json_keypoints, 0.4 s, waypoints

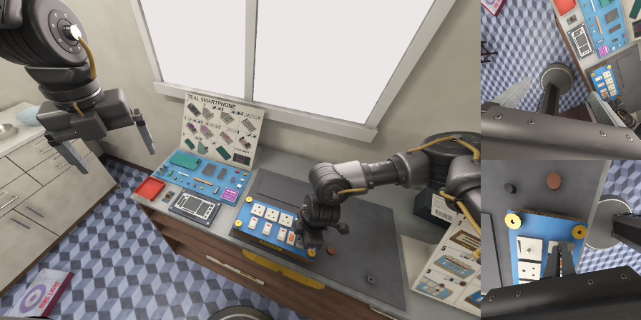R 393 -187 882, 0 0 -100, -100 -5 0, 5. L 380 259 1267, 0 0 -100, 48 -88 0, 110. Base. Camera 130 5 1535, 69 4 -72, 6 -100 0
{"right": {"points": [392.6, -187.6, 1001.6, 405.1, -186.7, 881.6, 380.0, -188.0, 881.6]}, "left": {"points": [380.6, 259.1, 1386.6, 411.4, 201.9, 1266.6, 349.3, 316.1, 1266.6]}, "base": [0.0, 0.0, 0.000]}

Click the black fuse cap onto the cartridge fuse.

{"right": {"points": [392.7, -188.3, 1005.4, 410.8, -187.1, 885.4, 374.7, -189.0, 885.4]}, "left": {"points": [380.4, 259.1, 1386.8, 411.1, 201.9, 1266.8, 349.0, 316.1, 1266.8]}}
